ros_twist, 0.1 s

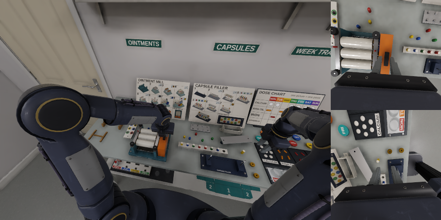R 425 -417 169, -1 1 -100, -100 0 1, 31. L 421 90 155, 24 0 -97, 1 -100 0, 22. Base. Camera 53 14 707, 71 13 -69, 18 -98 0

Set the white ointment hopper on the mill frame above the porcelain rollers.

right_twist: {linear: {x: 0.210, y: 0.039, z: -0.068}, angular: {x: 0.00, y: 0.00, z: 0.00}}
right_gripper: {position: 0.058}
left_twist: {linear: {x: -0.053, y: 0.246, z: 0.034}, angular: {x: 0.07, y: 0.11, z: 0.91}}
left_gripper: {position: 0.022}
cmd_vel: {linear: {x: 0.000, y: 0.000}, angular: {z: 0.00}}
